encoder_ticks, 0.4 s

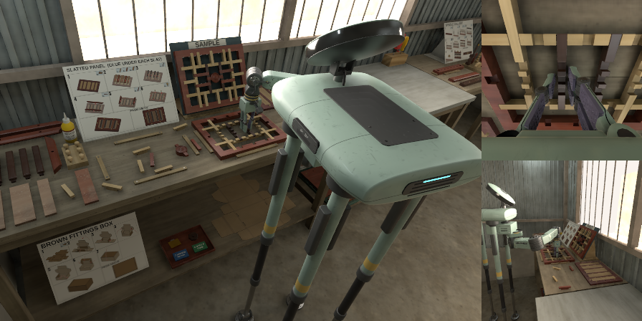R joints 57 100 -79 126 -76 93 -121, 605 49 29, 1 0 -100, -19 98 0, 22. Torso joints 578. Base. Camera -547 612 861, 70 -34 -63, -35 -93 11
2696,3185,1152,3478,1183,3104,675,22,578,0,0,2048

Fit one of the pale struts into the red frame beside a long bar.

2744,3216,1206,3414,1279,3177,671,22,578,0,0,2048
